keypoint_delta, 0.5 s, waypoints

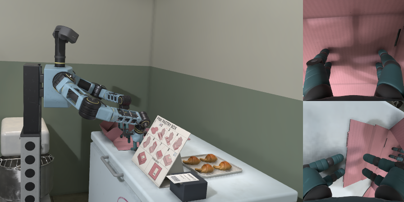R -69 596 1845, -23 86 46, -37 -52 77, 37, tips 18 -27 111, 19 27 111, -19 27 111, -19 -27 111. L -149 597 2120, 0 100 -1, -22 1 98, 112, tips 18 66 131, 19 -64 132, -19 -65 132, -19 66 131. Base. Camera 612, 1 17 99, 100 -6 0

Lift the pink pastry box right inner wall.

R496508511499497504502502497t500500500i500500500m500500499r500500500 L500508500502501489496501513t501498502i500502501m500502501r500494502 B500500500
